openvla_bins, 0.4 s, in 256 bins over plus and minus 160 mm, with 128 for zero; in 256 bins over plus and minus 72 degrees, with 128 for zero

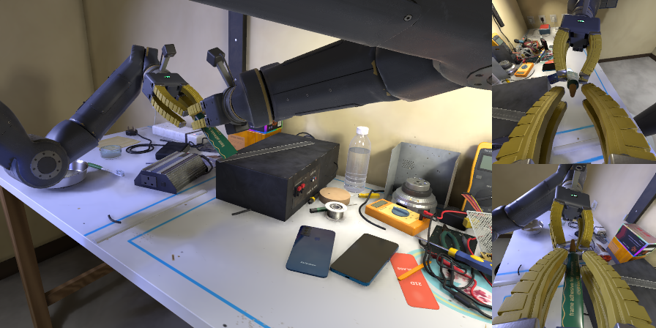R -91 -102 737, -52 2 86, 82 -28 50, 23. L -119 -104 767, 60 64 -48, -72 17 -68, 28. Camera 409, 2 -93 -36

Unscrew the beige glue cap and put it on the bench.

128 128 128 128 128 128 37 129 129 127 128 128 128 1
